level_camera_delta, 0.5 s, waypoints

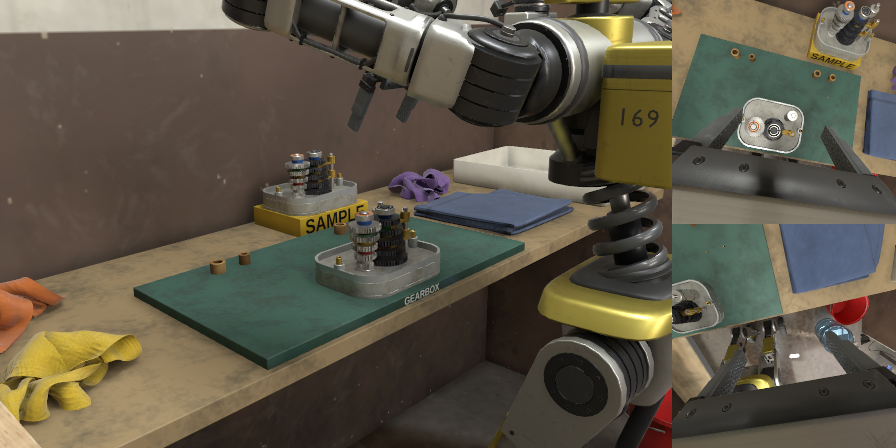R 363 89 1241, 0 100 0, 72 0 70, 110. L 70 133 1074, -35 86 36, 72 -1 70, 110. Base. Camera 1228, -1 28 96, 100 3 0

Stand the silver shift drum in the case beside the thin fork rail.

R500500500 L500501499500500500501 B500500500
